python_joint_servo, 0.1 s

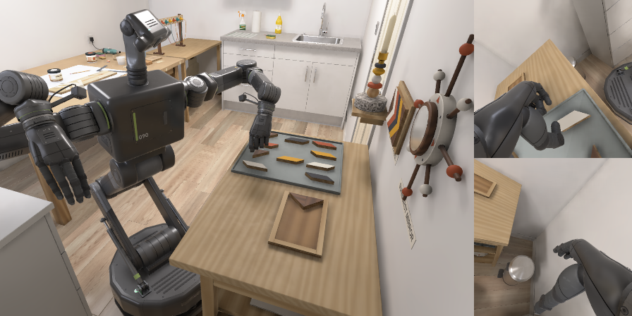R joints 126 88 -73 132 -84 97 -136, 331 -340 258, 0 0 -100, 100 0 0, 96, tips 15 -12 123, 21 106 124, 4 106 125, -13 107 122, -28 104 102. L joints 68 97 -59 130 115 -58 -36, 322 298 91, 0 0 -100, -44 90 0, 21, tips 16 -22 106, 17 -72 108, 6 -44 74, -9 -40 66, -21 -39 59. Torso joints 213. Base. Camera 964 -464 663, -59 61 -53, 71 71 2
right.servo_j([2.195, 1.543, -1.278, 2.309, -1.472, 1.686, -2.370])
right.gripper.move(0.096)
right.move_thumb(0.015, -0.012, 0.123)
right.move_index(0.021, 0.106, 0.124)
right.move_middle(0.004, 0.106, 0.125)
right.move_ring(-0.013, 0.107, 0.122)
right.move_little(-0.028, 0.104, 0.102)
left.servo_j([1.188, 1.698, -1.036, 2.272, 2.003, -1.012, -0.633])
left.gripper.move(0.021)
left.move_thumb(0.016, -0.022, 0.106)
left.move_index(0.017, -0.072, 0.108)
left.move_middle(0.006, -0.044, 0.074)
left.move_ring(-0.009, -0.040, 0.066)
left.move_little(-0.021, -0.039, 0.059)
torso.move(0.213)
base.move(0.000, 0.000, 0.000)

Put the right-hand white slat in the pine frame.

left.servo_j([1.109, 1.690, -1.119, 2.274, 1.928, -0.890, -0.679])
left.move_index(0.017, -0.072, 0.107)
